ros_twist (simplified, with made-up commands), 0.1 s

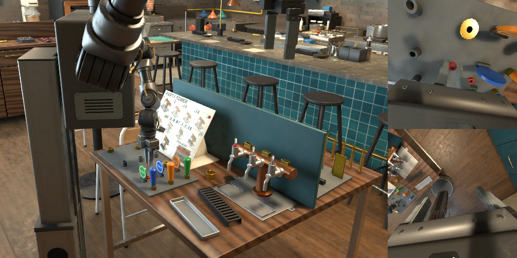R 436 -340 690, 0 0 -100, 0 -100 0, 110. L 183 463 50, 0 0 -100, 47 -88 0, 19. Base. Camera 140 -1113 817, 14 92 -36, 99 -15 2

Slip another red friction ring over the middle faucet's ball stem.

right_twist: {linear: {x: 0.000, y: 0.000, z: 0.000}, angular: {x: 0.00, y: 0.00, z: 0.00}}
right_gripper: {position: 0.110}
left_twist: {linear: {x: 0.112, y: -0.081, z: 0.193}, angular: {x: 0.00, y: 0.00, z: 0.00}}
left_gripper: {position: 0.014}
cmd_vel: {linear: {x: 0.000, y: 0.000}, angular: {z: 0.00}}
